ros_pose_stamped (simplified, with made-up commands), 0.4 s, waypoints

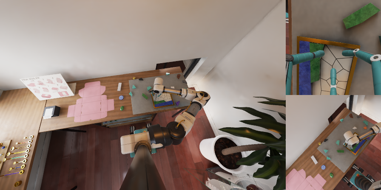R 436 -236 926, -8 -1 -100, 92 -38 -7, 50, tips 0 -32 199, 27 16 200, -27 16 199. Base. Camera 36 -21 1970, 40 -6 -92, -17 -99 0
pose: {position: {x: 0.4359, y: -0.2363, z: 0.9256}, orientation: {x: -0.830, y: -0.556, z: 0.037, w: 0.020}}
gripper: {position: 0.0503}
thumb: {thumb_x: 0.0000, thumb_y: -0.0318, thumb_z: 0.1995}
index: {index_x: 0.0274, index_y: 0.0157, index_z: 0.1997}
middle: {middle_x: -0.0271, middle_y: 0.0157, middle_z: 0.1993}
base: {forward: 0.0000, left: 0.0000, turn_left: 0.000}

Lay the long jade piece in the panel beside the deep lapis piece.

pose: {position: {x: 0.4995, y: -0.1211, z: 0.9097}, orientation: {x: -0.817, y: -0.576, z: 0.003, w: 0.003}}
gripper: {position: 0.0505}
index: {index_x: 0.0276, index_y: 0.0157, index_z: 0.1997}
middle: {middle_x: -0.0271, middle_y: 0.0159, middle_z: 0.1992}
base: {forward: 0.0001, left: -0.0001, turn_left: 0.000}
